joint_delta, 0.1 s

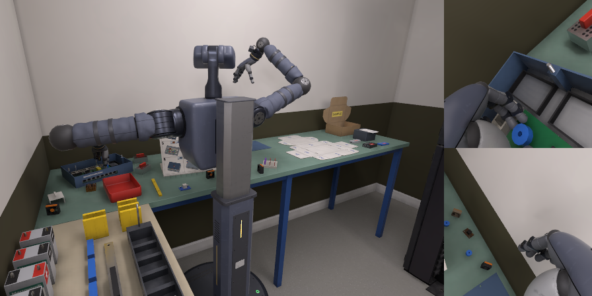R joints 13 109 36 101 124 -93 3, 357 -380 462, 0 0 -100, 91 42 0, 96, tips 15 -12 123, 21 106 124, 4 106 125, -13 107 122, -28 104 102. L joints 70 79 -84 106 67 -43 26, 523 388 38, -1 0 -100, -99 17 1, 29, tips 15 -25 124, 24 -69 125, 6 -69 125, -10 -39 65, -22 -40 58. Torso joints 689. Base. Camera -876 536 547, 81 -51 -31, -53 -85 1

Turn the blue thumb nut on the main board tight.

Rt500500500 L485476515548321379816499t500500500i500500500m500500500r500499500l500500500 B500500500
